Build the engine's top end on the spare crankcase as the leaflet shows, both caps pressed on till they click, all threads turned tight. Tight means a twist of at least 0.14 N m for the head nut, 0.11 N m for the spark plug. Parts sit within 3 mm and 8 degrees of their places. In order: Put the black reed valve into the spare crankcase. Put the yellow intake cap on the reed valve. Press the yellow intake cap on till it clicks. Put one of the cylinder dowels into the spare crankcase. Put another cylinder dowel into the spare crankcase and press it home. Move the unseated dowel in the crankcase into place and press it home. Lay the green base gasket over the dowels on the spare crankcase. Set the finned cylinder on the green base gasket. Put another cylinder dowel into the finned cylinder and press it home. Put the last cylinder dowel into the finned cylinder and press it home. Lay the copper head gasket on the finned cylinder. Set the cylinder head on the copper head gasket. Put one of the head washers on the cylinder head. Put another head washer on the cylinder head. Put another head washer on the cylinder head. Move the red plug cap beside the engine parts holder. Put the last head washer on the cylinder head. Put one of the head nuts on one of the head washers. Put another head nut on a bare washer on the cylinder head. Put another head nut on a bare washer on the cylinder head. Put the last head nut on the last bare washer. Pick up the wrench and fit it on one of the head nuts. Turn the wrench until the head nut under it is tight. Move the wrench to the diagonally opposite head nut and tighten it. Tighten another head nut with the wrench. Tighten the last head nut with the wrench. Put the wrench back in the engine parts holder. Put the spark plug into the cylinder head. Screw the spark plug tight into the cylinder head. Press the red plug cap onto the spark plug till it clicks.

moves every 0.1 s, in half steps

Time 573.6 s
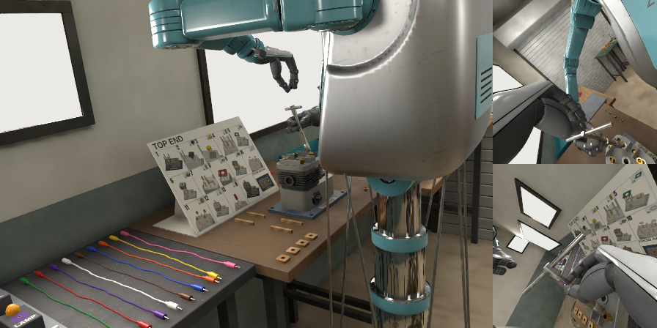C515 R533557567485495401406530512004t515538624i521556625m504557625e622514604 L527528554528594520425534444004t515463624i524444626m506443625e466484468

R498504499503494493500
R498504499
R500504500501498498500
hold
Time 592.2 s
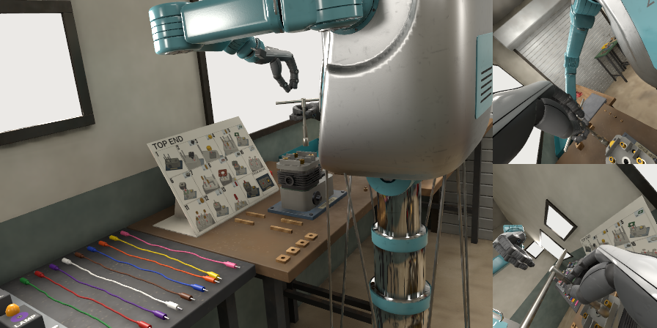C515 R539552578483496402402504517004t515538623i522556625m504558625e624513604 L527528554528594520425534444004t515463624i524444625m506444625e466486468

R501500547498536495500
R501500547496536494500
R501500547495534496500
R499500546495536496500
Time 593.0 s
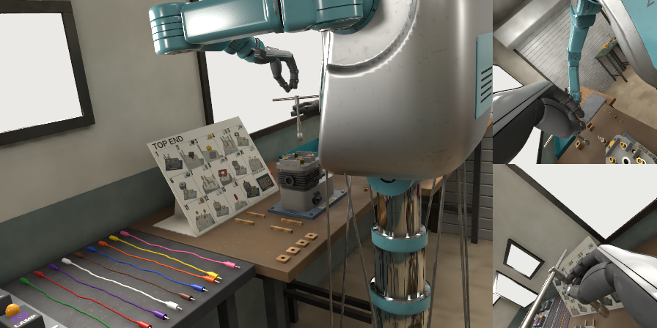C515 R537552598436494424424512563004t515538623i522556625m504558625e638509601 L528528554528594520425534444004t515463624i524444625m506444625e466486468

R498500543495536496500
R498500543497536497500
R498498545498536495500
R498498543496536494500
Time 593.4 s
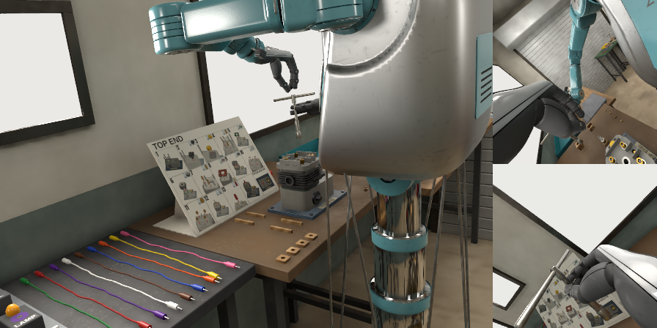C515 R536552609418496443443516581004t515538624i520556625m504557624e642508600 L528528554528594520425534444004t515463624i524444625m506444625e466486468

R498498543495536496500
R498500543495536496500
R496500544495536496500
R497500542497536497500e504510495
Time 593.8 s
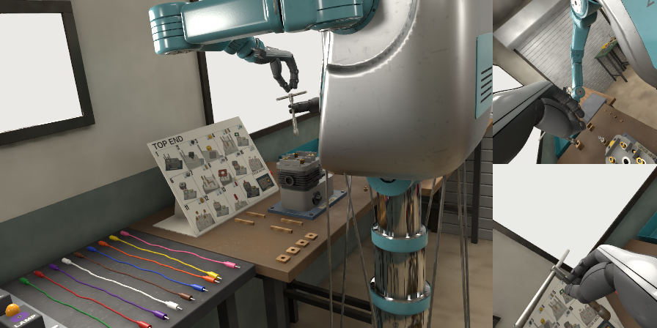C515 R536552617407497463463520591004t515538624i520556625m504557624e645510598 L528528554528594520425534444004t515463624i524444625m506444625e466486468

R496502538497536497500
R497508536495536496500
R497514531495534496500
R499524528498530495500
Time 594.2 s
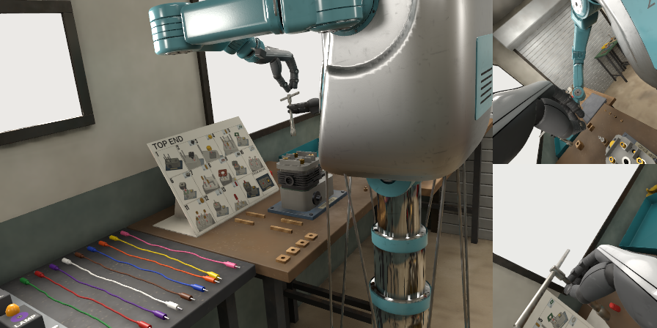C515 R535553626401498487487523596004t515538624i520556625m504557624e644514597 L528528554528594521425534444004t515463624i524444625m506444625e466487468

R498550523499518497500
R498572519
R498582510
R500580504
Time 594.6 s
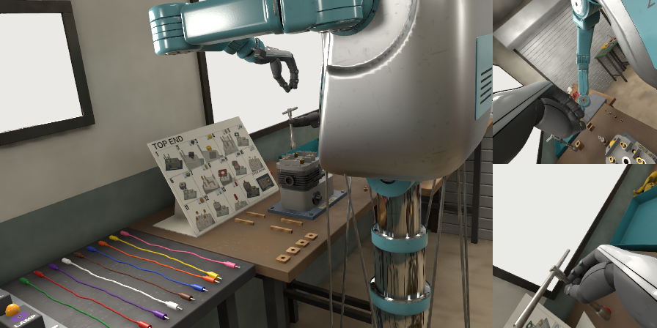C515 R534567630400499495495524597004t515538624i520556625m504557624e640523593 L527528554528594520425534444004t515463624i524444625m506444625e466487468

R500564500
R500544500
R500522500
hold
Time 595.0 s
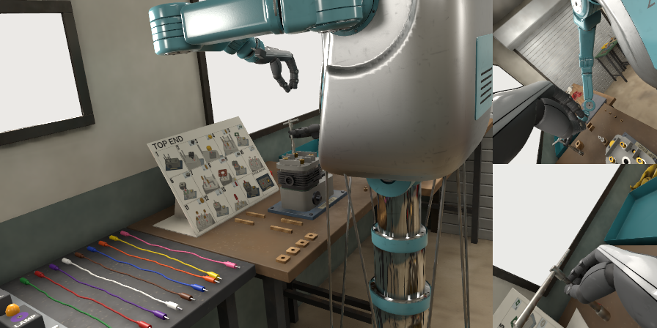C515 R534577630400499495495524597004t515538624i520556625m504557624e635530590 L527528554528594520425534444004t515463624i524444625m506444625e466487468

hold
B500499500
B502491500
B505477499
B508462498
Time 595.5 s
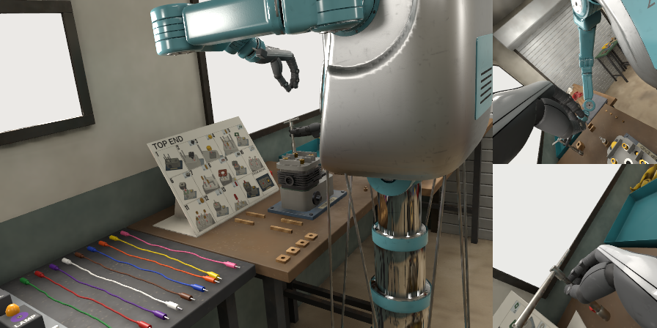C515 R536576633400500495495523597004t515538624i520556625m504557624e638530594 L529527557528594521425535444004t515463624i524444625m506444625e468487472

R505504509498500499500 B510452497
B511449498
B510453498
Rt502514495m501495498 B508463498
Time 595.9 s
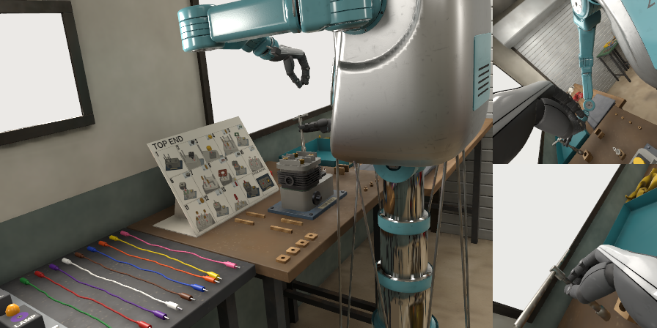C515 R547577654400500496496524597004t515538624i520556625m504557624e648529614 L540528579528594520424534444004t515463624i524444625m506444625e477487492

B505478499
hold
hold
hold
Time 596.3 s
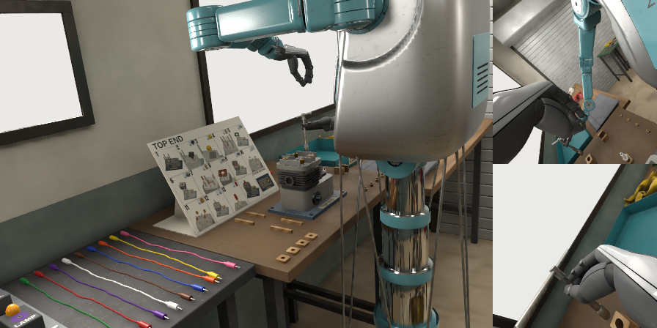C515 R550577659400500496496524597004t515538624i520556625m505557624e651529619 L542528584528594520424534444004t515463624i524444625m506444625e480487498

hold
hold
hold
hold
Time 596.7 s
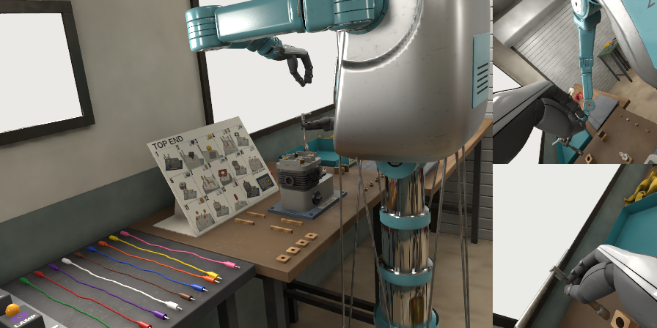C515 R550577659400500496496524597004t515538624i520556625m505557624e650529618 L542528584528594520424534444004t515463624i524444625m506444625e480487497

hold
hold
hold
R500510500
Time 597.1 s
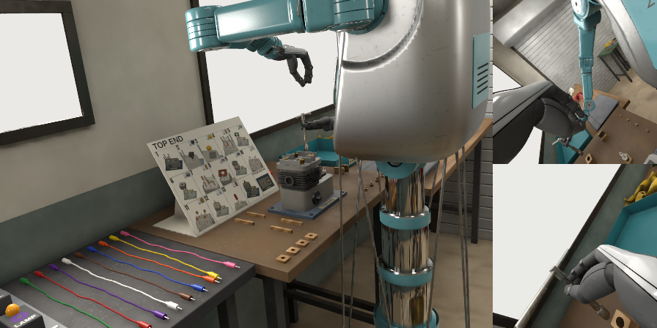C515 R550577659400500496496524597004t515538624i520556625m505557624e650529619 L542528583528594520424534444004t515463624i524444625m506444625e480487498

R498522499
R496532498
R498536499
R500534500
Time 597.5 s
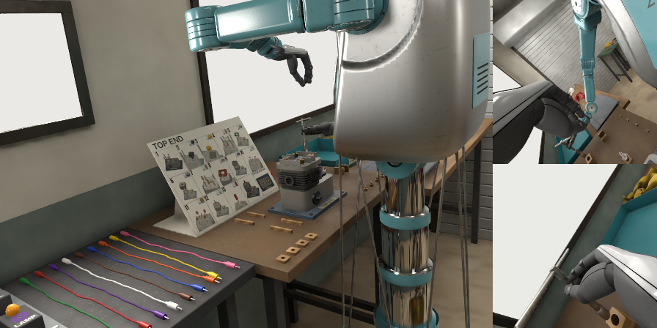C515 R549583659400500496496524597004t515538624i520556625m505557624e647533617 L542528583528594520424534444004t515463624i524444625m506444625e480487498

R500524500
R498512499
hold
hold
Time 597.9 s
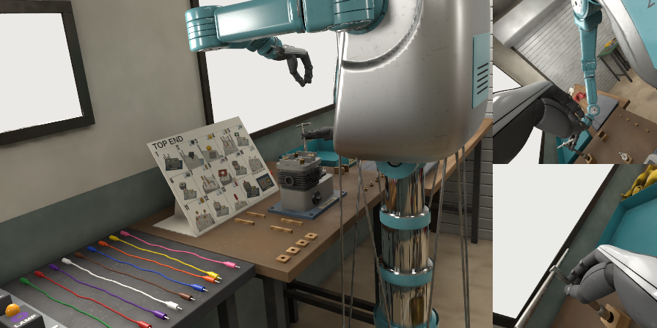C515 R549586659400500496496524597004t515538624i520556625m505557624e645535616 L542528583528594520424534445004t515463624i524444625m506444625e480487498

hold
R498506499499500497500
R499512497
R499510497
R498506499
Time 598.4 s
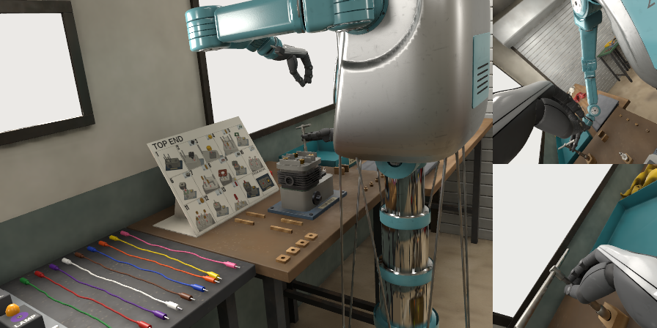C515 R549588659400501496497525597004t515538624i520556625m505557624e644535616 L542528583528594520424534444004t515463624i524444625m506444625e480487498

R499502502
R500502504
R501500507
R500500504
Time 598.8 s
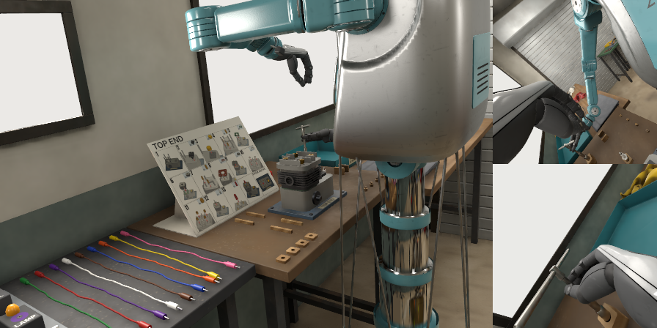C515 R549589659400501496497525597004t515538624i520556625m505557624e643536616 L542528583528594520424534444004t515463624i524444625m506444625e480487498

R501500498504500500500
R501500492511500500500
R501498487515500500500
R500498485517500501500
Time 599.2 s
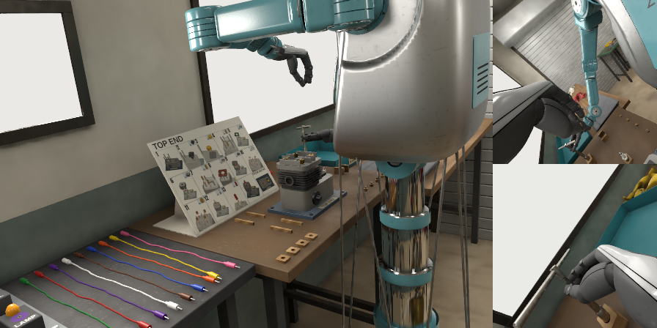C515 R549589658400501496497518598004t515538624i520556625m505557624e643536615 L542528583528594520424534445004t515463624i524444625m506444625e480487498

R499498482517500501500
R501500483517500501500
R500500485517500501500
R500500485515500500500
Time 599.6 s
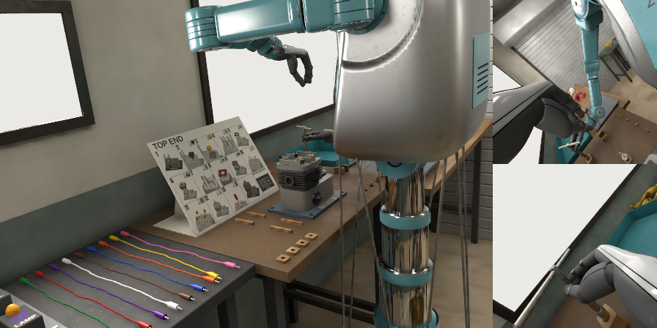C515 R549589655400501496497506600004t515538624i520556625m505557624e642539613 L542528583528594520424534445004t515463624i524444625m506444625e480487498

R500500489511500500500
R501500494
R501500498502500501500
hold
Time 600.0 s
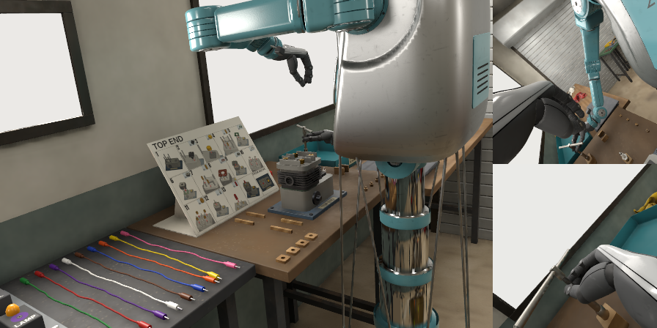C515 R549589653400501497497501600004t515538624i520556625m505557624e642540612 L542528583528594520424534445004t515463624i524444625m506444625e480487498

R500500500
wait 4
R498500499
hold
hold
hold
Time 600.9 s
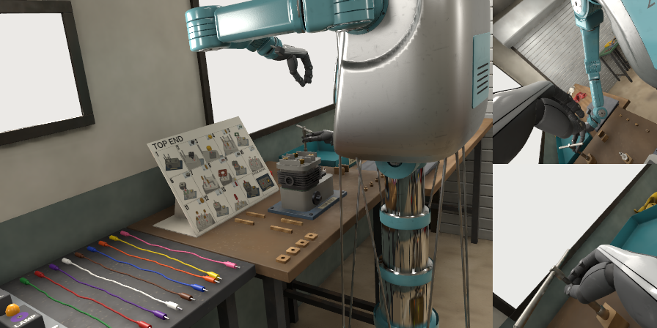C515 R549589653400501497497501600004t515538624i520556625m505557624e642540611 L542528583528594520424534445004t515463624i524444625m506444625e480487498

R500510500
R500522500
R501528498
R500526500
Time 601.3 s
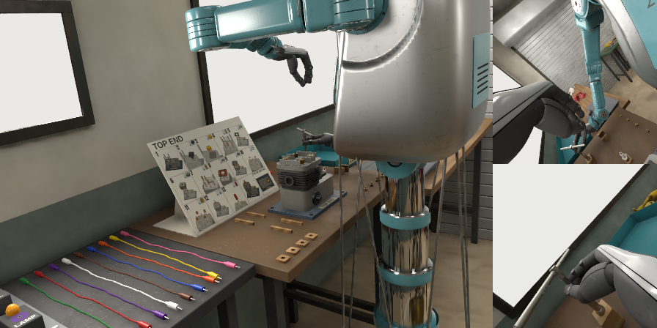C515 R549593653400501496496501600004t515538624i520556625m505557624e639542610 L542528583528594520424534444004t515463624i524444625m506444625e480487498

R500526500503500499500
R500524500
hold
hold
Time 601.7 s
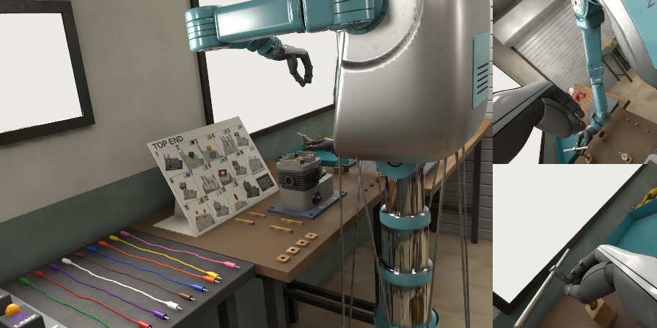C515 R549597653400502496496500600004t515538624i520556625m505557624e634544608 L542528583528594520424534444004t515463624i524444625m506444625e480487498

R500500500
hold
hold
Rt501507498i500495498m500498499
Rt501500500i500499500m500499500
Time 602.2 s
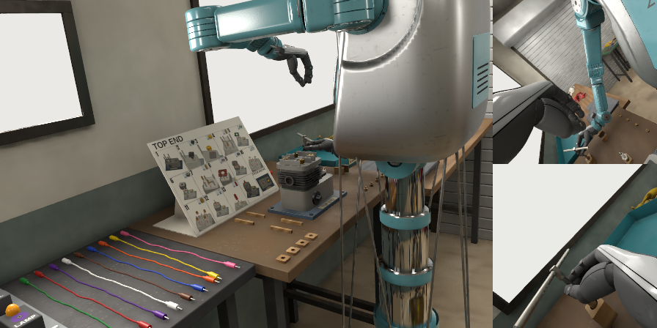C515 R549597653400502496496500600004t515538624i520556625m505557624e634544608 L542528583528594520424534445004t515463624i524444625m506444625e480487498

Rt500499500i500501500m500501500
Rt500499500i500502500m500502500
Rt500499500i500502500m500503500
Rt500498500i500503500m500503500
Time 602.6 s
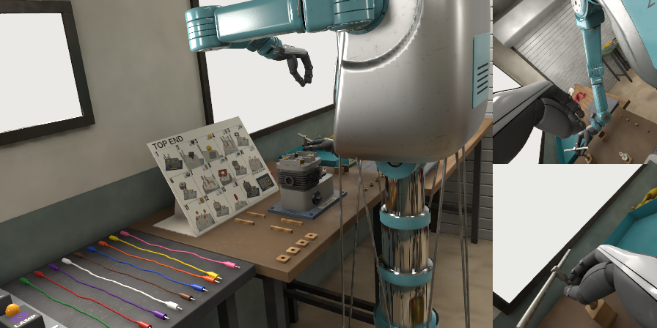C515 R549597653400502497497500600008t515536624i520558625m505559625e634544608 L542528583528594520424534445004t515463624i524444625m506444625e480487498

Rt500491500i500509500m500509500
Rt501490500i500510500
Ri501508500m499507500
hold
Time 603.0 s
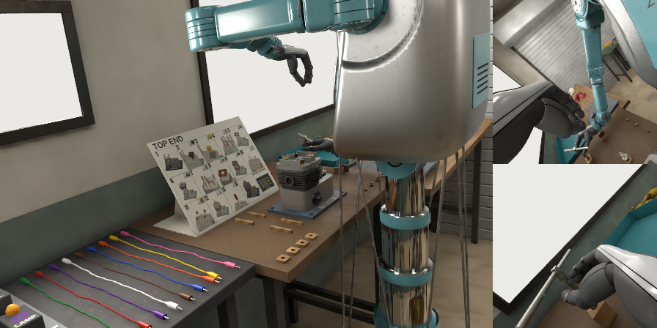C515 R549597653400502497497500600026t515526624i520568625m505568625e634544608 L542528583528594520424534445004t515463624i524444625m506444625e480487498

Rt500498500
hold
Rm500500501
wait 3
Re503504493
Re506510485
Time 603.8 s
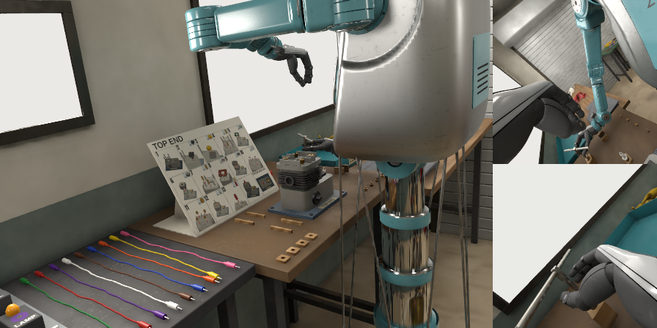C515 R549597653400502496496500600029t515525624i521569625m504569626e635544608 L542528583528594520424534445004t515463624i524444625m506444625e480487498

Re506512481
R503500499e506510481 L500502500t500502500i500498500m500498500
R517500501e517506486 L500514500497494501500t500508500i500492500m500492500
R536500503e531498494 L502532501494484504500t500511500i500489500m500489500
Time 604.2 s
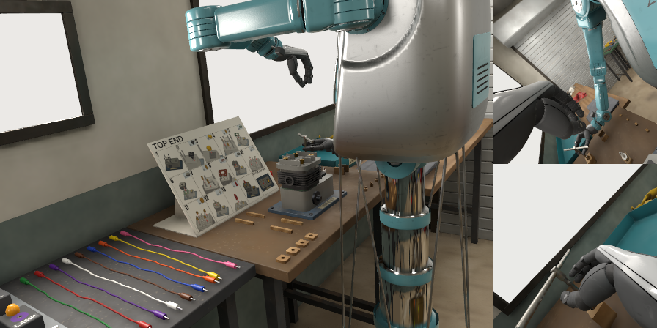C515 R549597653400502496496500600029t515525624i521569625m504569626e637546604 L542528583528594520424534444006t515464624i524443625m506442625e480486498

R546494501501498498500e543490502 L504548502490476507500
R543488497504496495500e547480508 L505558502490472507500m500496500
R530482491510490487500e550474516 L505564502488470508500
R514476489515484480500 L502564501488470508500
